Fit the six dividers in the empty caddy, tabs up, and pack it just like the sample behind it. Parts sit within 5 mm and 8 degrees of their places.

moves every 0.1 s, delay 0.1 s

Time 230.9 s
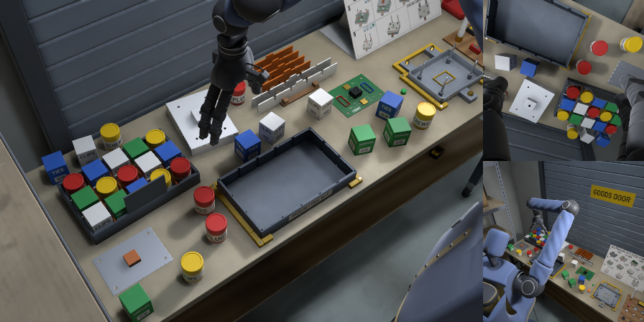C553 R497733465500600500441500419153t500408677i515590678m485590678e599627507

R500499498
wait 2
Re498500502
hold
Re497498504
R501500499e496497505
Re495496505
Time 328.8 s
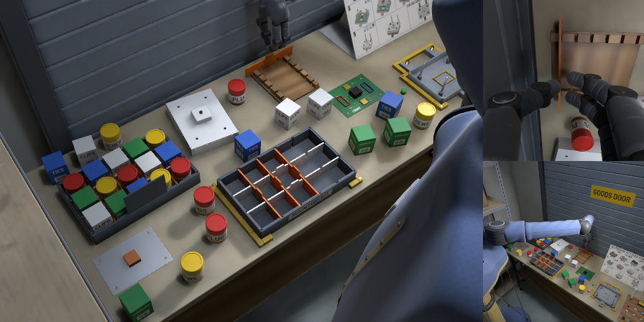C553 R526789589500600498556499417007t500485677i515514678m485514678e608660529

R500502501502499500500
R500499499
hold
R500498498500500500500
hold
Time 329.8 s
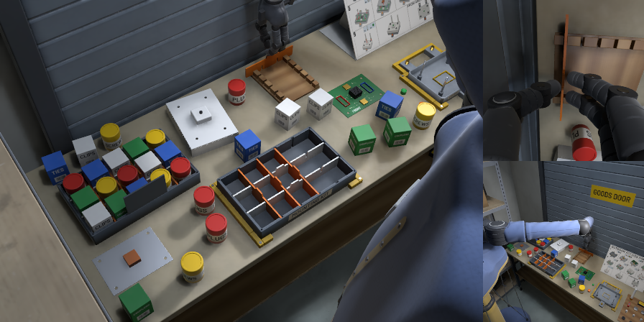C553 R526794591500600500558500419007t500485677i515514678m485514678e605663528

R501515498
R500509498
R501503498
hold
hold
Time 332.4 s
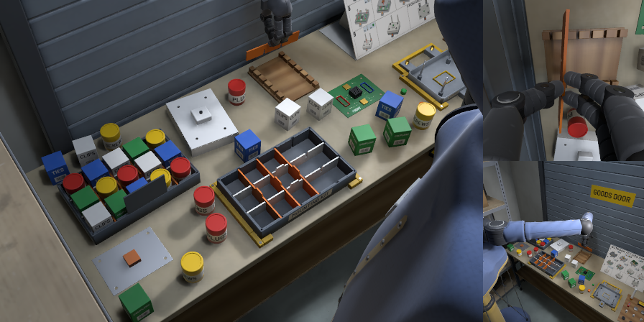C553 R528779583500600500548499412000t500490676i515510677m485510677e616656528

R511497458498518499500
R511499456498518500500
R512499456498518500500
R511498457497518500500
R511499457497518500500
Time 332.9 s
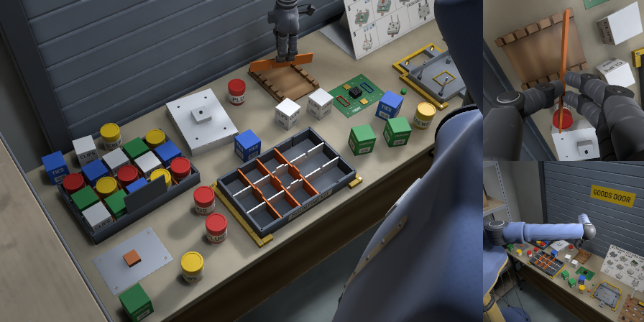C553 R533778563501600498521498402000t500490676i515510677m485510677e630656526

R511499457497519500500
R512498457498519500500
R512499456498518500500
R512499456497518500500
R511498457497518500500
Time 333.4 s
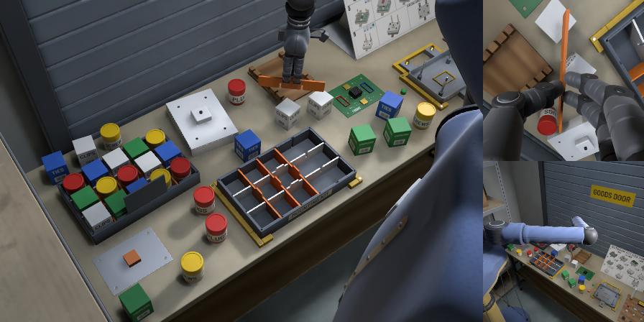C553 R540778538499600495483495402000t500490676i515510677m485510677e642656523

R511499457498518500500
R511499457498518501500
R512499457498518501500
R512499457498518501500
R512500457498518500500
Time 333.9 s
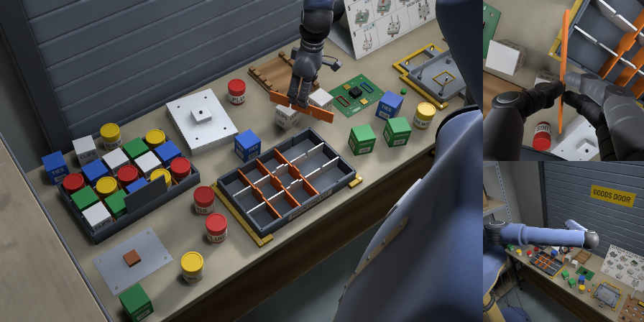C553 R546778515496600494451492413000t500490676i515510677m485510677e651656520

R511503457497518501500
R511506459498517501500
R510510463498515501500
R508513468499513501500
R506513476499509500500
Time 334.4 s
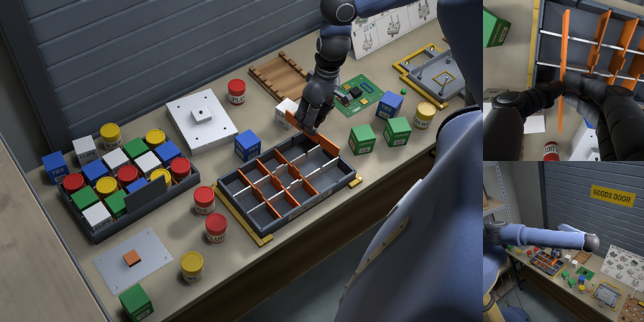C553 R552781494492599493426490434000t500490676i515510677m485510677e657656518

R505512482499506500500
R503509489
R502506494500501501500
hold
R501499498
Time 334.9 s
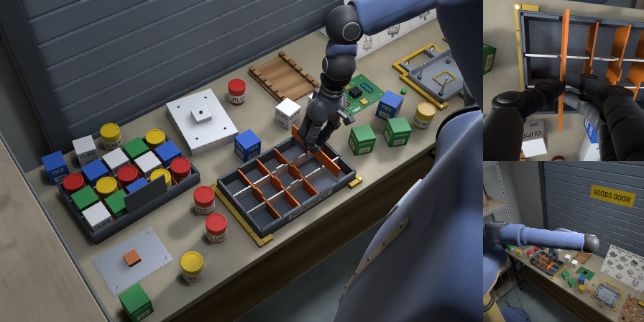C553 R554787486491599494419489442000t500490676i515510677m485510677e657658518

hold
hold
R500501498501501499500
R501504498
R501506499
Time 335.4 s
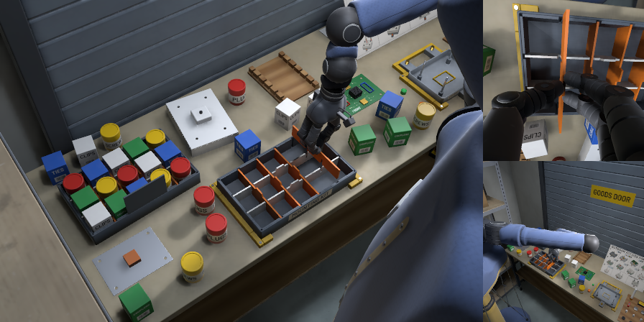C553 R554788486491599494419489442000t500490676i515510677m485510677e657658518

R501506499501500500500
R501507499e499500501
R500508499e497500501
R500511499e497501501
R501514498
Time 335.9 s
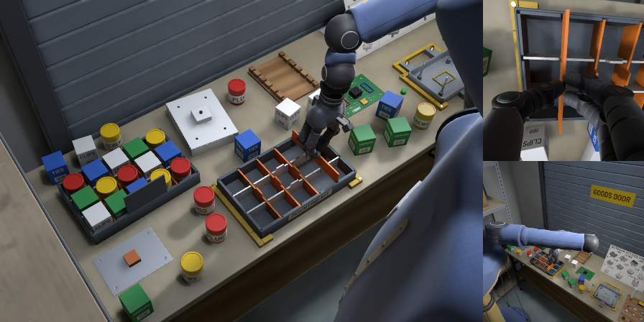C553 R554793486491599495419490442000t500490676i515510677m485510677e655660519

R500517498
R500516499
R500512499
R501508498
hold
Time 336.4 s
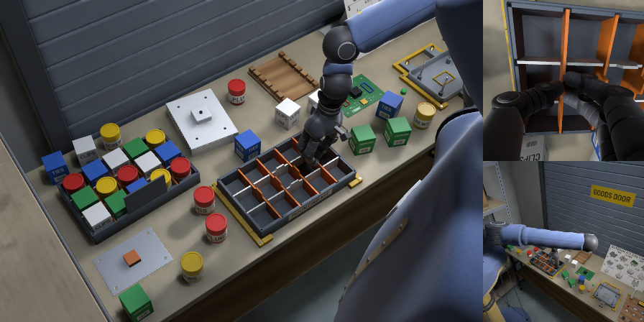C553 R554802486491599495419490442000t500490676i515510677m485510677e651662520

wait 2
R500498499t500520489i500483492m500483492
Rt500507497i500494498m500494498
R500497499t500499500i500501500m500501500
Rt500498500i500502500m500502500
Rt500497500i500503500m500503500
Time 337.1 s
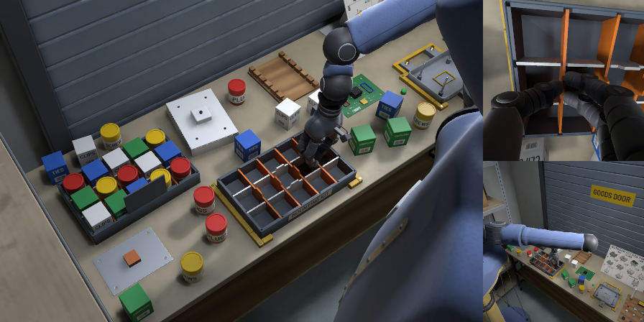C553 R554802486491599495419490442000t500488676i515510678m485510678e651662520

Rt500497500i500504500m500504500
Rt500492500i500508500m500508500
hold
hold
hold
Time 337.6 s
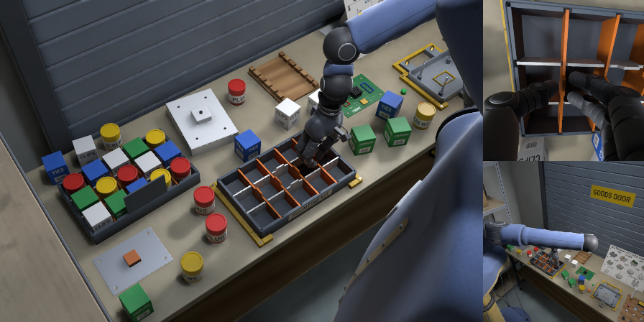C553 R554802486491599495419490442015t500481676i515518678m485518678e651662520

Ri500501500m500501500
Rt500499500
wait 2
R500496499
R500492499
R500484498
R498476497t500495500i500505500m500505500
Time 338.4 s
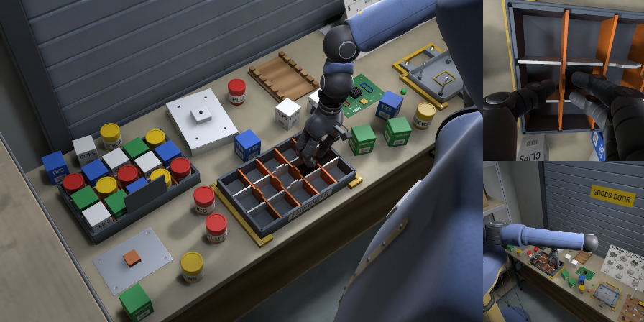C553 R554800486491599495419490442020t500478676i515520678m485520678e652662520

R492472494501500499500t500487500i500513500m500513500
R485471492t500479500i500521500m500521500
R475474488501500498500t500479500i500522500m500522500
R468480485e462501512
R460487481501500498500
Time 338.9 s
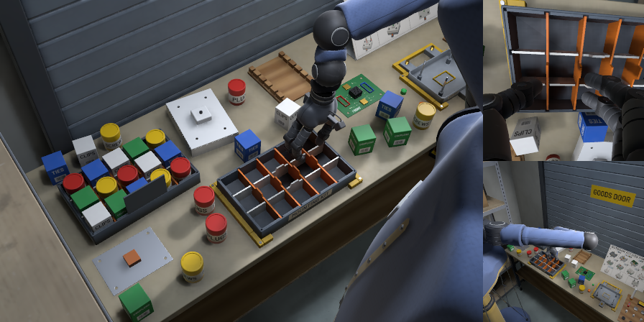C553 R546786482492600496419492442063t500456676i515542678m485542678e648660521

R455493479501500498500
R452497477501500498500
R452498477501500498500
R452498477
R452498477501500499500e436506500
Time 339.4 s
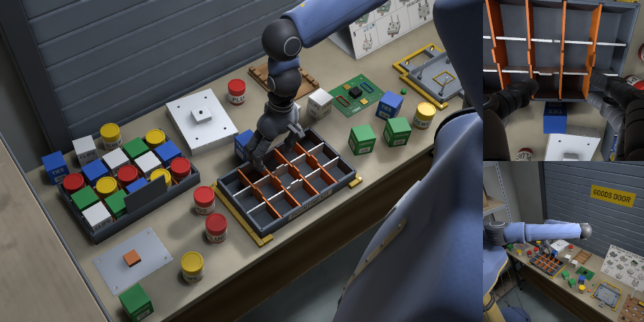C553 R521784472496600498418495442072t500452676i515546678m485546678e614665528

R452499477501500499500e436501498
R451500477501499499500e434494495
R452502477500499499500e436494491
R454504478501500499500e442500489
R459509481501500499500e452508488
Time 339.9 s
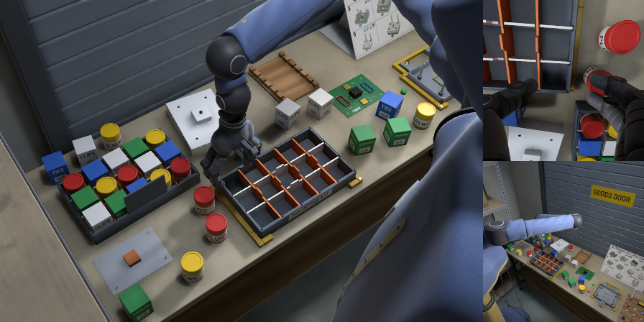C553 R494785460498600499419498442072t500452676i515546678m485546678e577664526

R465512483e461510488
R474513487500500500500
R482512490501500500500
R489509494501500500500
R495506496
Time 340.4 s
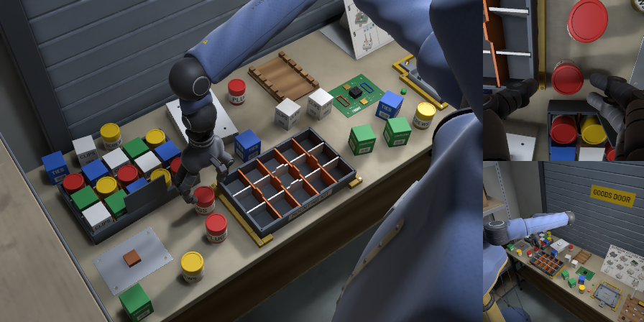C553 R479792453500600500419500442072t500452676i515546678m485546678e556668520

hold
hold
R500499499
hold
hold
R500498498
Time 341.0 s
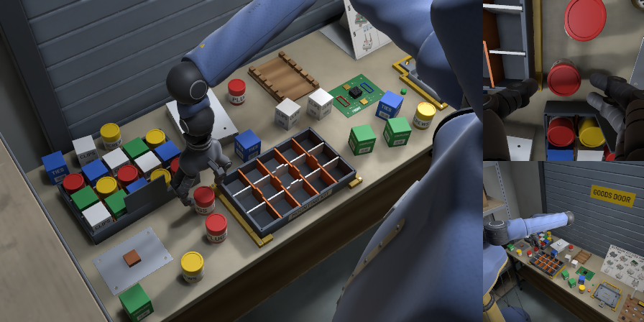C553 R478794453500600500419500442072t500452676i515546678m485546678e554670519

R500499498t500501500i500499500m500499500
R501502498t500505500i500496500m500496500
R501504498t500501500i500499500m500499500
R501504499t500505500i500496500m500496500
R500503499t500502500i500499500m500499500
R500503498t500506500i500496500m500496500
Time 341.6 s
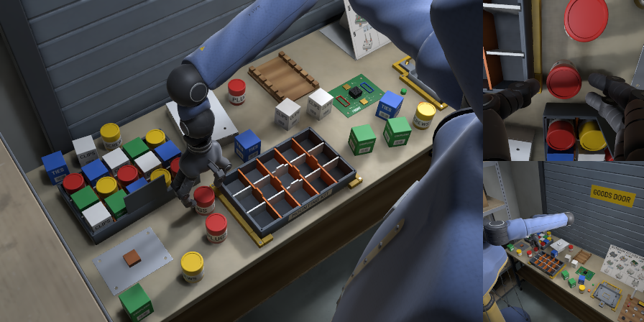C553 R478796453500600500419500442065t500456676i515544678m485544678e554671519

R501504498t500499500i500499500m500499500
R501504499i500501500m500501500
R501504499t500507500i500493500m500492500
R500504498t500512500i500488500m500488500
R500503498i500488500m500488500
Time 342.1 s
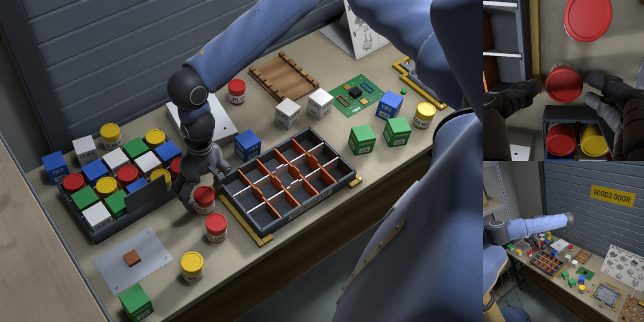C553 R478798453500600500419500442056t500461676i515539678m485539678e554673518

Rt500502500i500498500m500498500
Rt500505499i500497499m500498499
Rt500509497i500494498m500495498
hold
Rt500510498i500492499m500493499
R501499499
R501497499
R501495499i500491498
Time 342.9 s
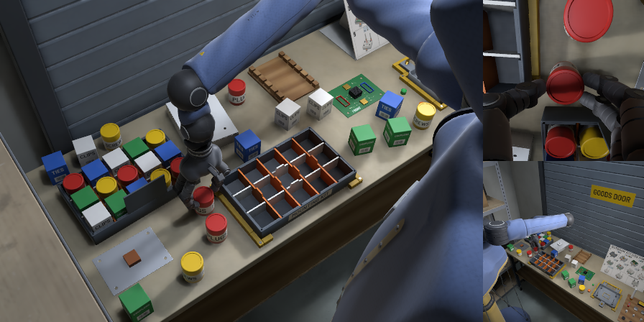C553 R478799453500600500419500442047t500465676i515535678m485534678e554673518

R500489498
R500481498
R500472498e500476504
R501465499e498464504
R505462501e505464506
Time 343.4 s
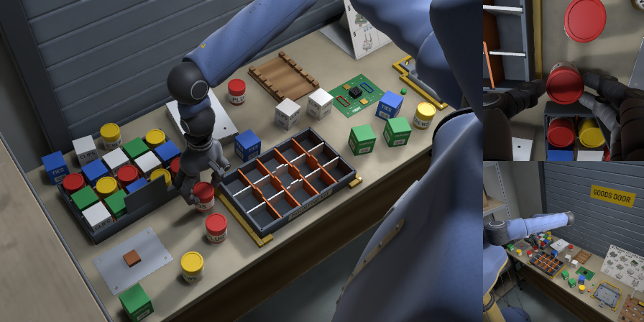C553 R478792453500600500419500442047t500465676i515535678m485534678e554668519

R510463505e511462507
R517470510
R523478514e527477510
R528490517e533488511
R529498519e536497510
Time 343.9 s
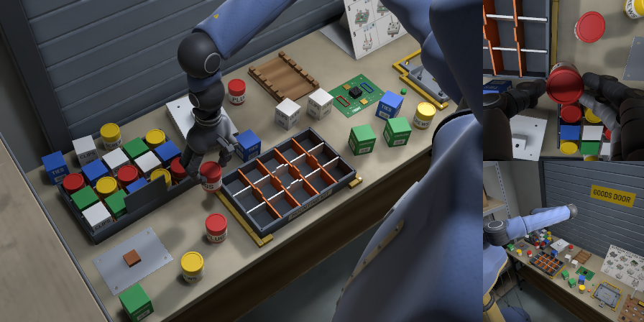C553 R485775457500600500419500442047t500465676i515535678m485534678e561650523

R528505517e534502508
R523506513e527503507
R515505508e520504504
R508504503e511504502
R504502501e507504501
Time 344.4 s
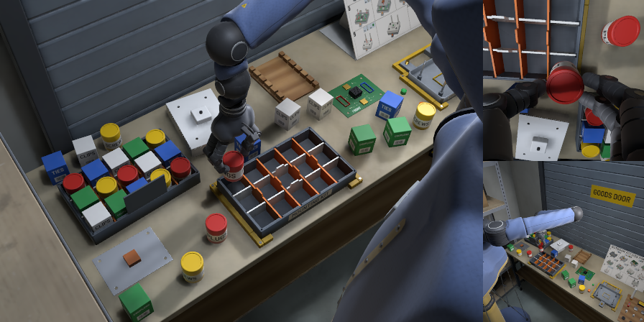C553 R498777466500600500419500442047t500465676i515535678m485534678e576650527

hold
hold
hold
R500505498501500499500
R499512498
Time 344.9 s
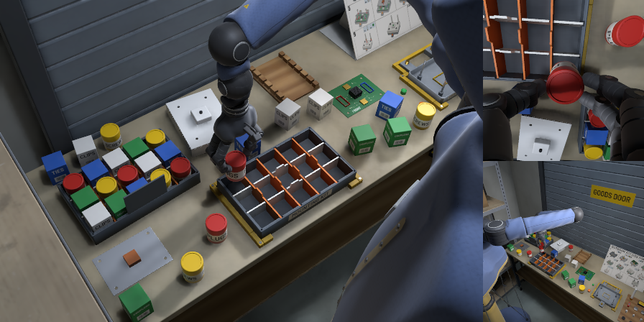C553 R499778467500600500419500442047t500465676i515535678m485534678e578651527

R499517499
R500519499
R501519499
R501519499
R500520498e498512499
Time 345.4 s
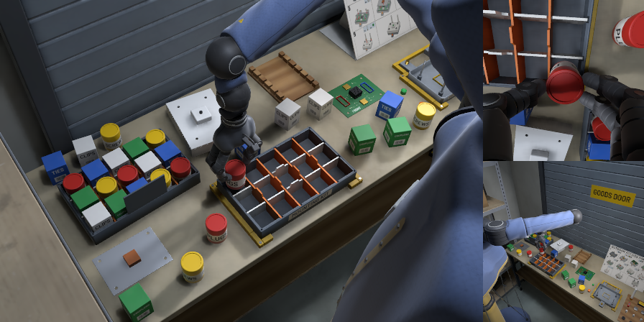C553 R499789467501600501419502442047t500465676i515535678m485534678e575656526

R500520498e497509499
R500515499
R500509499
hold
hold
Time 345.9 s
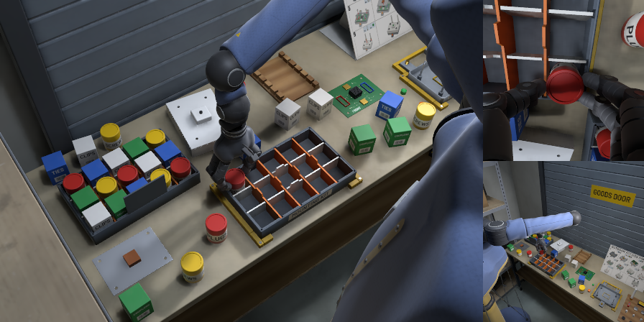C553 R499798467501600501419502442047t500465676i515535678m485534678e572661525

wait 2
Rt500505499i500496499m500496499
R500497499t500500499i500499500m500499500
Rt500498500i500501500m500502500
R501498498t500498500i500503500m500503500
Rt500497500i500504500m500504500
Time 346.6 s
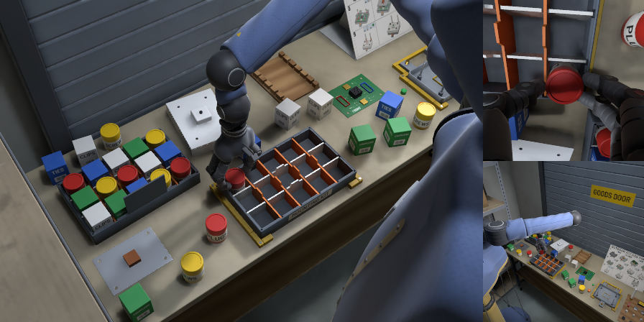C553 R499797467501600501419501442049t500464676i515535678m485534678e573661525

Rt500492500i500508500m500508500
Ri500506500
R500498499
R500495499
R501491499
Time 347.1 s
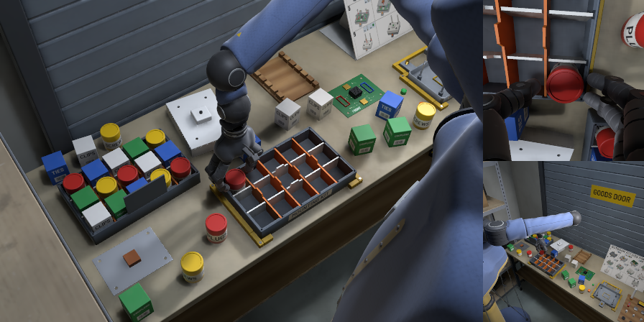C553 R499797467501600501419501442065t500456676i515543678m485543678e573661525

R501486501
R502482505t500497500i500503500m500503500
R504479511
R505479518i500503500m500503500
R507482527500501500500
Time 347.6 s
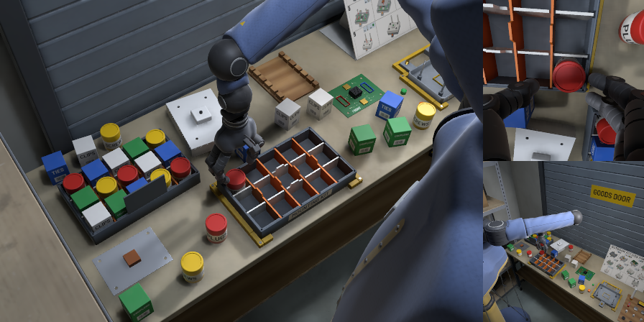C553 R499791469501600501419501442068t500454676i515544678m485544678e577657527

R509488533e530489505
R510496539
R510504540500500501500
R510511535
R508512529
